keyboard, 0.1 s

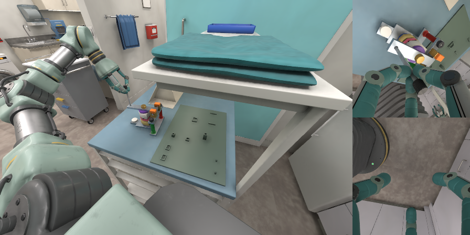R 483 425 -159, 0 100 0, 81 0 -59, 70, tips 0 -43 147, 38 22 147, -37 21 147. L -246 273 526, 48 88 -6, 56 -25 79, 6, tips 0 12 146, 9 -4 145, -10 -6 146. Base. Head 34 40. Camera 482, 0 65 76, 100 0 0

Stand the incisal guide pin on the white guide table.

R> x1 L> f8 x6
